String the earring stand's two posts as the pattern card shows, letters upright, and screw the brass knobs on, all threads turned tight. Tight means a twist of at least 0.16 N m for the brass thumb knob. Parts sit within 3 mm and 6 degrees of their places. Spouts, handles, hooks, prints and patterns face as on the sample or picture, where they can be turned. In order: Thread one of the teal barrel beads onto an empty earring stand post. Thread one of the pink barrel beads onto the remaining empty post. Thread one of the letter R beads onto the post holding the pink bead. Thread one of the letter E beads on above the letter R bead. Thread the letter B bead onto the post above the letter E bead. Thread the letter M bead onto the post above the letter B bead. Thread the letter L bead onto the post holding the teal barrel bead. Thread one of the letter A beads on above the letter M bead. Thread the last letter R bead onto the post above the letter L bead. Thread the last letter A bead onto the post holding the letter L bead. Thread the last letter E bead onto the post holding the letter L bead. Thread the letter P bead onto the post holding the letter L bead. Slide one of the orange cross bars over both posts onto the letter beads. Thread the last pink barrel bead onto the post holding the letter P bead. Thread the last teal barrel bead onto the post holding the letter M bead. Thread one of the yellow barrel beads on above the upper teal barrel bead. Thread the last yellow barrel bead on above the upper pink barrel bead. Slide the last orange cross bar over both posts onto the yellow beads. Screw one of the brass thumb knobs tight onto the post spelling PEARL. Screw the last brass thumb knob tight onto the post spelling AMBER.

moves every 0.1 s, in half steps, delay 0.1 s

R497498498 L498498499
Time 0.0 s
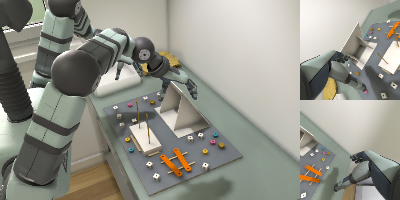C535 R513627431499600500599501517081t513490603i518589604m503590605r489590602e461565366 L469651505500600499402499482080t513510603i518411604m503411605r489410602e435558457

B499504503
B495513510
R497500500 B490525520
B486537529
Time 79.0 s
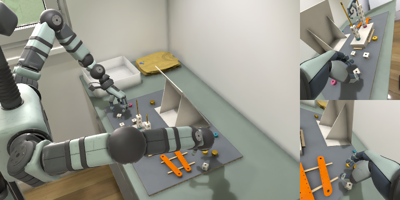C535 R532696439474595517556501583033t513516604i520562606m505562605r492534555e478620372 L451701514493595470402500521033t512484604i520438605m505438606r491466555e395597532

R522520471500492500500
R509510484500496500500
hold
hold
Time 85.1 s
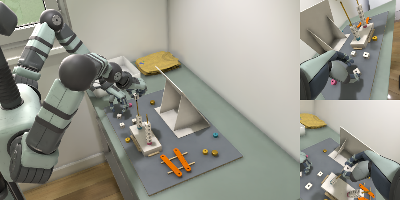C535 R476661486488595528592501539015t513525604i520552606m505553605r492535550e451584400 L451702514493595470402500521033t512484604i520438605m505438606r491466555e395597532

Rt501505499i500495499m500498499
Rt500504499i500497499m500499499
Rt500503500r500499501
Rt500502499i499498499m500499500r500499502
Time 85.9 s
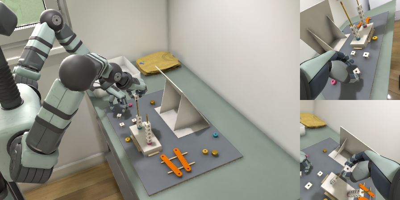C535 R476661486487595528592501539017t513523604i520552605m505553606r492535551e451584400 L451702514493595470402500521033t512484604i520438605m505438606r491466555e395597532

Rt501509498i500495499m500496498
Rt502511498i499494499r500500498
R498500499498504499500r500500498 L500504497
R498502499498508496500t501509498i499494498 L500514497
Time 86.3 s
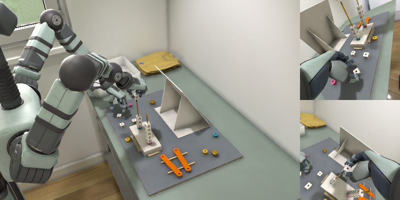C535 R476661485487595528592501539015t513524604i520552606m505553605r492534550e451584400 L451702514493595470402500521033t512484604i520438605m505438606r491466555e395597532

R498502499498510496500t501506498i499495498m500497499r500501498 L498522499
R497502500497508498500t501504499i499496499m500498500 L498526499
R498504499t501503499i500497499m500499500r500501500 L500524497
R500508497r500500502 L500518497
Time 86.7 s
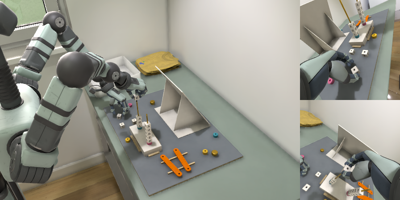C535 R476662486491596527594499533016t513524604i520552606m506553605r492535548e448584404 L451706514493595470402500521033t512484604i520438605m505438606r491466555e398600534

R501510496501502498500t500502500i500497499m499500500r500499503
R500512497r500499503 L498500499
R497522498500500500500i499498500
R497536498r500500502
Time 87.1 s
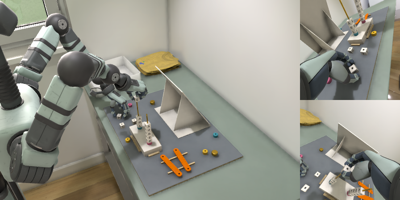C535 R477664486492596527595498532017t513523605i520551606m505553605r492535551e449584405 L451709514493595470402500521033t512484604i520438605m505438606r491466555e399602535

R498552499t500502500
R500562497i500498499m501500500
R500558497r500500501
R498548496t500502499
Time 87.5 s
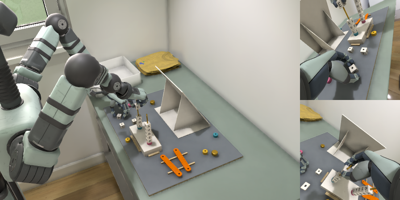C535 R476675486492596526594499533017t513522605i520551606m505553605r492535553e452588409 L451709514493595470402500521033t512484604i520438605m505438606r491466555e399602535

R498532496
R498518499r500499501
hold
R500500497t501503499m500499499
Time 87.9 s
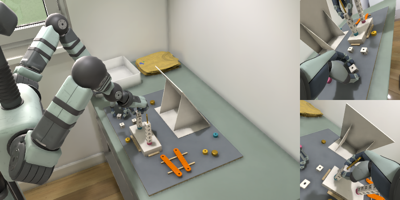C535 R476683486492596527594499533017t513522604i520551605m506553605r492534553e454592413 L451709514493595470402500521033t512484604i520438605m505438606r491466555e399602535

Rt501505499r500500499
Rm500498499r500501498
Rr500500499 Lt500498500i500502500m500503500
Rt500501500i500499500m500499500r500500501 Lt500495500i500505500m500506500
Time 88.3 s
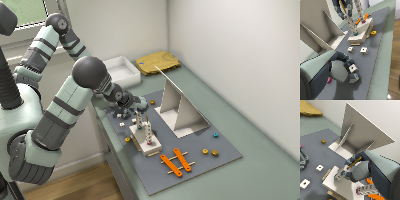C535 R476683486492596527594499533016t513523604i520552606m506553605r492534553e454592413 L451708514493595470402500521033t512484604i520438605m505438606r491466555e399602535

R500500497t500499500i500500499m500501500 Li500505500
Rt500499500i500501500 Lt500496500i500506500m500506499
Rt500499500m500502500 Lt500496500i500505500
Rt500498500i500502500
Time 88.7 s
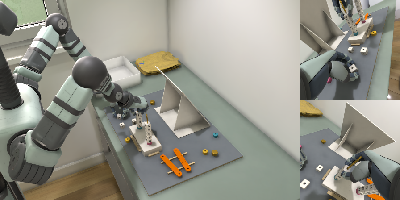C535 R476683486492596527594499533018t513522604i521552605m506554605r492534554e454592413 L451709514493595470402500521023t512479604i520443605m505444606r491466555e399602535

Rt500496500i500503500m500503500 Lt500497499i499502499m500502499
Rt500493500i500509500m500507500r500500501 Lt501487496i499507498m500507498r500500498
Rt500494500i500509500m500508500 L500496497t503477492i498512496m499512496
R504498488498498499500t500497500r500500501 L500488497500498500500t503474489i498514495m499513494r500500498
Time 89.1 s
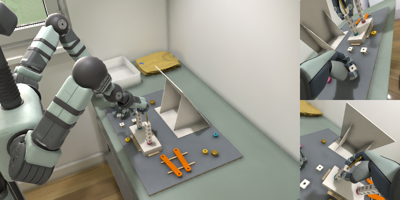C535 R476683486492596527594499533026t513518604i521557606m506557605r492534554e454592413 L451709514493595470402500521016t512475604i520447605m505447604r491466555e399602535

R514496478496496499500 L501476496500494500500t503475490m499512494r500500498
R534492465491494498500 L504456491500488500500t502479492i498511496m500511495r500500498
R555490456488490496500 L510436483500482500500t502483494i499509497m500509496r500500498
R575492454486488495500i499500500 L519422472500476500500t501487496i499507498m500507498r500500498
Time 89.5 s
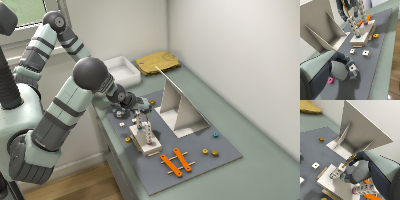C535 R480683482492597523594499535035t513515604i521563605m506563605r492534555e456592409 L452703513495595469401500516013t513474604i520448605m505448604r491466552e396598532

R588498453486488495500 L526416462500474500500t500490497i500505498m500505498r500500498
R580510443485486494500 L532418457500474500500t500493498i499504499m500504498r500500498
R563522430485486494500 L536420455502474501500t500495499i500503500m500503499r500499498
R540532417488488493500e526514452 L537422450500474500500t500496499i500502500
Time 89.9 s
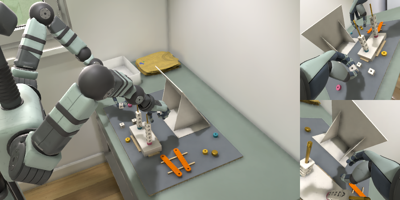C535 R498683471494599511590500544035t513515604i520563605m506563605r492534555e461593401 L458686506501595469400500497015t512475604i520448605m505448605r491466550e391585520

R521540408489490494500e524514445 L540424447500474500500t500494499i500503499r500499499
R511546406491492496500e519516444 L541426446500472500500t500494499
R507548408494496495500e519520444 L544430445500472500500t500495499i499502499
R503546420495498496500 L541442448500476500500t500496499m500502499
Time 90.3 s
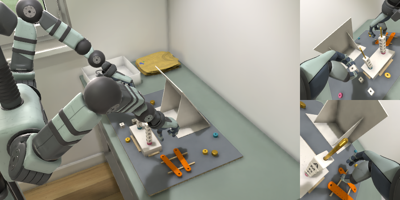C535 R505692452498600502586500551035t513515604i520563605m506563605r492534555e466596389 L467670496506595470403499477015t512476604i520448605m505448605r491464548e388575501

R500542433 L536458455498480499500r500500501
R500530453498498499500 L526480469498486499500t500495499i500502500
R500518473 L514498481500492500500t501493499m500503499
R498508489 L504504491t501492498i500503499m500504498r500500499
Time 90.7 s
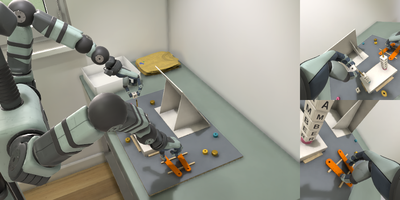C535 R506701437500600500585500553035t513515604i520563605m506563605r492534555e469600379 L475661486511595471407499463016t512476604i520447605m505448605r491464549e389573487

R497502498 Li500504499
Lt500495499m500504499
Lt500496499i500502500r500500501
Lm500503499
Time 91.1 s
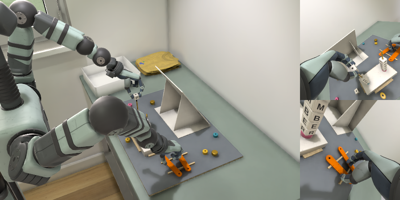C535 R506702436500600500585500553035t513515604i520563605m506563605r492534555e469601378 L476662485511595472408499462015t512476604i520448605m505448605r491464548e390573486

Lt500497499m500502499r500501502
Lr500501502
Lt500498500i500501500r500501502
Lr500500502
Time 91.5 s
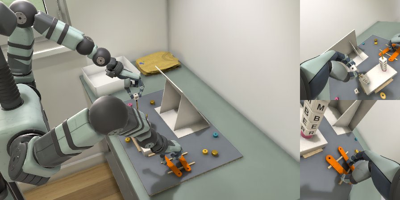C535 R506702436500600500585500553035t513515604i520563605m506563605r492534555e469601378 L476662485511595472408499462016t512477604i520448606m506448605r491465550e390573486

Lm500501500r500500502
R499498502 L498500503
R498498503 L496500505500498500500r500501501
Lr500501501
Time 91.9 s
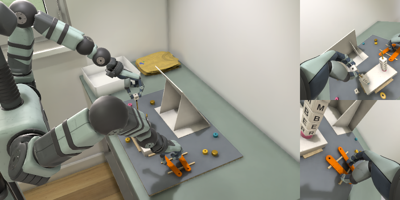C535 R506702436500600500585500553035t513515604i520563605m506563605r492534555e469601378 L476662485511595472408499462017t512477605i521448606m506448605r491465552e390573486

L497498500t501498499
Lr500500501
hold
R497502500 Lt500498500
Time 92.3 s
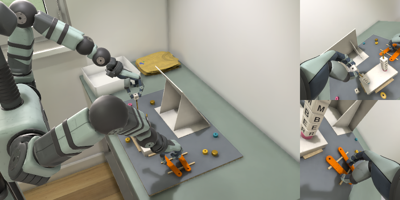C535 R506702436500600500585500553035t513515604i520563605m506563605r492534555e469601379 L476662486511595472408499461017t513477604i521448606m506448605r491466553e390573486

R497508500 L499502502500502500500
R499518502 L500504503502502501500
R500526500 L500506500
R498526499499500502500 L498510499
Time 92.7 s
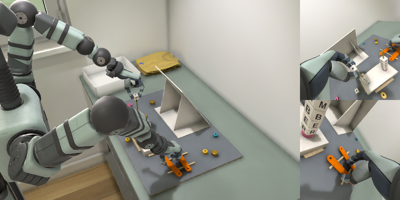C535 R506704436500600500585500553035t513515604i520563605m506563605r492534555e470602379 L476662486510595472408499462017t513477605i521448606m506448605r491466554e391573486

R497520500 L497512500
R497512500 L497522500
L497536500
L497548500
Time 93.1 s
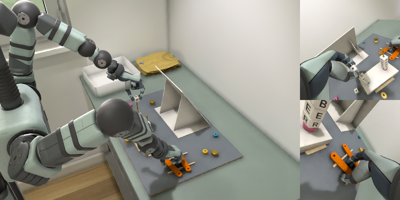C535 R506709436499600500585501553035t513515604i520563605m506563605r492534555e472605381 L476666486510596472408499462017t513477605i521448606m506448605r491466554e393574486

L497554500
L497546500
L497530500
L497516500
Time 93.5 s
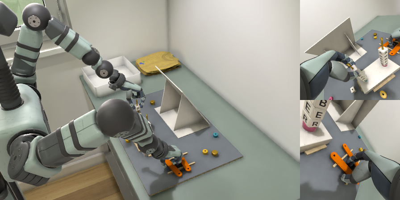C535 R506709436499600500585501553035t513515604i520563605m506563605r492534555e472605381 L476676486510596472408499462017t513477605i521448606m506448605r491466554e400578488

hold
hold
L498498499
hold
hold
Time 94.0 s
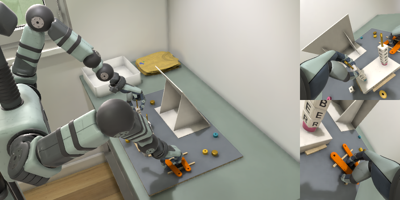C535 R506709436499600500585501553035t513515604i520563605m506563605r492534555e472605381 L476678486510596472408499462017t513477605i521448606m506448605r491466554e402579488

Rt500502500i500498500m499499500 Lt500499500
Rt500505500i500495500m499495500 L497500500i499500500m500501500
Lt500501500i500499500m500499500
Rt500504500i500495500m500495500
Rt500504500i500495500m500495500 Lt500501500i500499500m500498500
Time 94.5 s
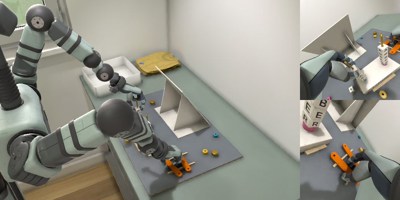C535 R506709436499600500585501553027t513519604i520558605m505559605r492534555e472605381 L476679486510596472408499462018t512478605i520447606m506447605r491466554e402579488

Rt500504500m500496500 Lt500501500i500498500
Rt500502500i500499500m500499500 Lt500503500i500495500m500496500
R497496500t501510497i500494498m500496498 Lt500506500i500492500m500493500r500500501
R498486503t502522492i499488496m500490496r500500498 L494500511502500501500t500506500i500492500m500492500
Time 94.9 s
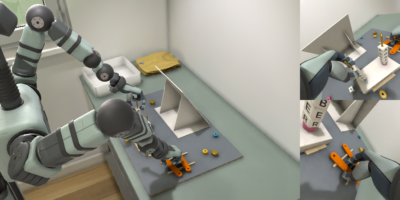C535 R506709436499600500585501553020t513522604i520555605m505555605r492534555e472605381 L476679486510596472408499462024t512480605i520444606m506444605r491466554e402579488

R498472506t503528488i498485495m500486494 L491502526504502501500t500503500r500500501
R498448516t503525490m499488495r500500498 L485510546509502502500
R496426529t502523491r500500498 L481520566512502504500
R492414544t502521492i498488496m499490496r500500498 L476528582514502505500
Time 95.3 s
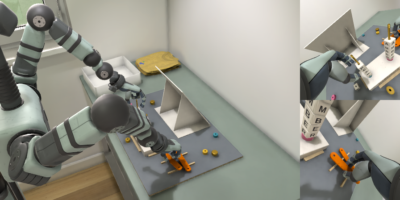C535 R506701438499600500585501553015t513525604i520553605m505554604r492534553e470601381 L474680493508597477407499463034t512484605i520437606m506437605r491466555e402579490

R491410556t502517494i499491497m500493497r500500498 L474534591515502506500
R489412564t501513496i499493498m501495498r500500498 L473538592515502506500
R484416568500502500500t501509497i500495498m500496499r500500498e467468538 L474540591515502504500
R474420571500504500500t500507498i500496499m500497499r500500498 L474542591515502504500
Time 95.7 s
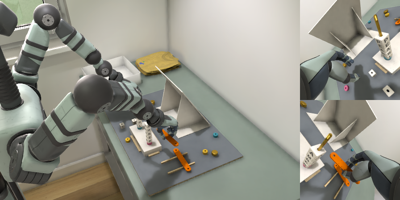C535 R504682451499600500585501553016t513525604i520553605m505554604r492534550e461591386 L469688513504599487407499464034t512484605i520437606m506437605r491466555e404582499

R466424572500506500500t500506499m500497499r500501498 L475544586515502504500
R453432570500510500500t501509498i499494499m500496499 L478544576512502504500
R441442566501512498500t501513496i499493498m500494498r500501499 L480542563510502503500
R432460551501514498500r500501499 L489532542509502502500
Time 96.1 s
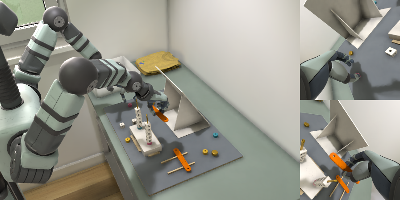C535 R495666466499600500588501547017t513524604i520553605m505554605r492535548e452584396 L463698531500600497406499466034t512484605i520437606m506437605r491466555e407588510

R430478537500514500500t501512497 L493522522
R446496519500510500500t501511497r500501499 L497510508
R467508508t501510498m500495499
R484506501500502500500i499495499
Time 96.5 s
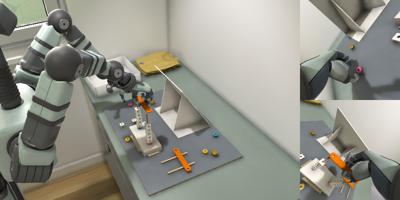C535 R482663474500600500592500540017t513524604i520553605m505554605r492536547e442580405 L462703536500600499406500467034t512484605i520437606m506437605r491466555e409592515

hold
Rt501508498i499496499m499497499
Rt501506499i499496499
Rt501504499i500497499m500498499r500499501
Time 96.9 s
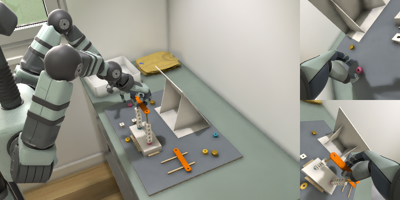C535 R481663474500600500592500539017t513524604i520553605m505554605r492536547e441580406 L462703536500600499406500467034t512484605i520437606m506437605r491466555e409592515

Rt501503499i500498499r500499502
Rt501503499m500499499r500499503
Rt501503500i500499500r500499503
Rt501506499i499497500r500499503
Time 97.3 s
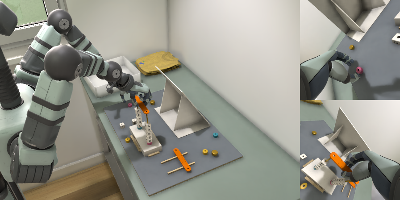C535 R481663474500600500592500539018t513523604i520553605m505554605r492535549e441580406 L462703536500600499406500466034t512484605i520437606m506437605r491466555e409592515

Rt501510498i499495499m500496499r500500501
R498500496t500509498m500497499r500501498 L500498497
Rt500507498 L501498496
Rt500505499i500497499
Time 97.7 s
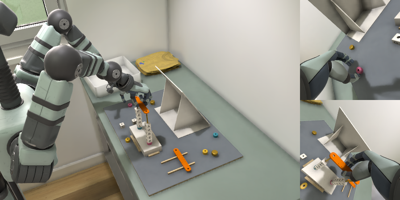C535 R481664474500600500592500539017t513524605i520553606m505554605r492535550e441580406 L462703536500600499406500466034t512484605i520437606m506437605r491466555e409592515

Rt500504499m500498500r500500501
Rt500503499m500499500r500499502
Ri500498500
R500500497503502500500t500503500r500499502 L497502498
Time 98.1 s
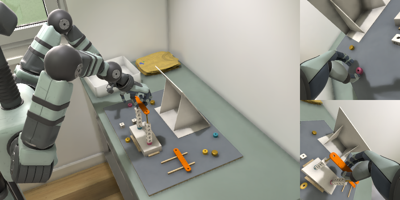C535 R481664474500600500592500539018t513523605i520553605m505554605r492535550e441580406 L462703536500600499406500466034t512484605i520437606m506437605r491466555e409592515

R500504497506504499500r500500502 L498508499
R498506496506502499500r500500502 L500516497
R498508496t501503499 L500524497
R500510497 L498526499502498501500
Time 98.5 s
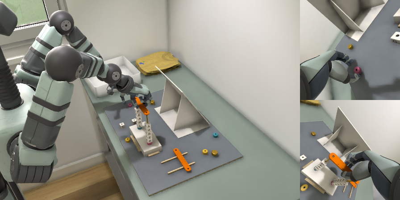C535 R481665474500600503593499538019t513522605i520553606m505554605r492534553e442581405 L462706535500600499406499466034t512484605i520437606m506437605r491466555e410594515

R500514497r500500501 L498520499
R500526497 L500512497
R497542498t500502500
R497544498m500499500
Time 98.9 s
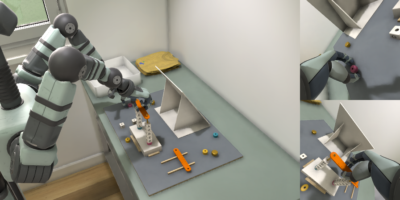C535 R481670474500600503593499538019t513522605i520553606m505554605r492534554e443582407 L462710536499600500406499466034t512484605i520437606m506437605r491466555e413597516

R498534499
R498518499
R498506496
hold
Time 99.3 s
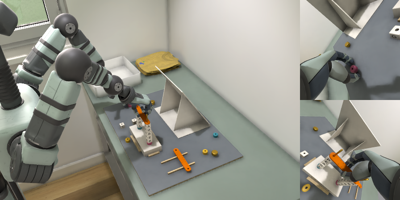C535 R481676474500600503593499538019t513522605i520553606m505554606r492534554e446584410 L462710536499600500406499466034t512484605i520437606m506437605r491466555e413597516

hold
hold
Rt500501500i500499500 Lt500494500i500505500m500504500
R498500499t500501500i500501500m500500501 Lt500492500i500507500m500506500
Rt500499500m500501500 Lt500492500i500507500
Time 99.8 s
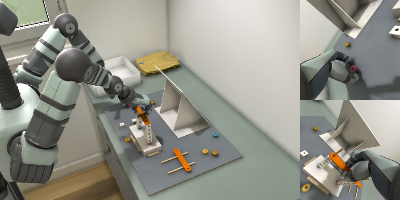C535 R481676474500600503593499538019t513522605i520553606m505554606r492534554e446585410 L462710536499600500406499466032t512483605i520438606m506438606r491466555e413597516

Ri500501500 Li500506500m500506500
Rt500498500i500501500m500502500 Lt501494498i499505499m499503499
R500498497t500498500i500502500m500502500 Lt501485495i499509497m499507497r500500498
R507490498503502500500t500495500i500506500m500505500 L500488497500504500500t500499500i500501500m500502500r500500501
